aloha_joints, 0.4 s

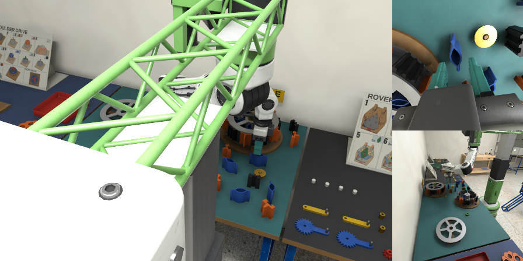R joints -65 67 111 120 -60 -86 22, 635 -10 90, -1 0 -100, -99 -13 1, 38. Torso joints 537. Base. Camera -443 -203 984, 73 31 -60, 39 -92 0
[-1.133, 1.168, 1.930, 2.094, -1.049, -1.492, 0.387, 0.40, 0.537, 0.000, 0.000, 0.000]

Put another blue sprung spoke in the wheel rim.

[-1.123, 1.157, 1.935, 2.080, -1.034, -1.479, 0.395, 0.40, 0.537, 0.000, 0.000, 0.000]
